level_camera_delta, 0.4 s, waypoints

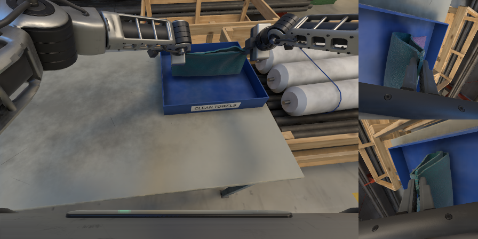R 277 372 577, -6 73 68, 6 68 -73, 7. L -13 372 550, -6 73 68, -6 -69 72, 7. Base. Head 0 57. Camera 1336, 0 84 54, 100 0 0

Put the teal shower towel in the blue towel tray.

R507572414471500497498 L507572414470500498498 E500500
